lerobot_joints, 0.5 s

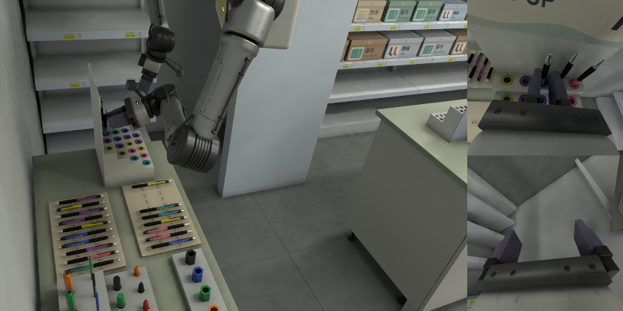R joints 64 48 -125 128 19 -71 114, 303 -220 143, 31 -4 -95, 13 99 0, 94. L joints 22 28 -84 111 -45 -91 -85, 388 96 174, 92 17 -35, 19 -98 1, 17. Torso joints 566. Base. Camera 249 1186 871, -17 -79 -59, -98 12 12
{"right_j1.pos": 64.3, "right_j2.pos": 47.9, "right_j3.pos": -125.2, "right_j4.pos": 128.3, "right_j5.pos": 19.5, "right_j6.pos": -70.7, "right_j7.pos": 113.8, "right_grip.pos": 100, "left_j1.pos": 21.8, "left_j2.pos": 28.2, "left_j3.pos": -83.8, "left_j4.pos": 111.4, "left_j5.pos": -44.8, "left_j6.pos": -91.1, "left_j7.pos": -84.8, "left_grip.pos": 18, "t1.pos": 566.2, "forward.pos": 0.0, "left.pos": 0.0, "turn_left.pos": 0.0}

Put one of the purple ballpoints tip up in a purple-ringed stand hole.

{"right_j1.pos": 64.4, "right_j2.pos": 47.9, "right_j3.pos": -125.2, "right_j4.pos": 128.3, "right_j5.pos": 19.5, "right_j6.pos": -70.7, "right_j7.pos": 113.8, "right_grip.pos": 100, "left_j1.pos": 13.4, "left_j2.pos": 33.1, "left_j3.pos": -72.1, "left_j4.pos": 120.0, "left_j5.pos": -33.0, "left_j6.pos": -92.2, "left_j7.pos": -63.2, "left_grip.pos": 18, "t1.pos": 566.1, "forward.pos": 0.0, "left.pos": 0.0, "turn_left.pos": 0.0}
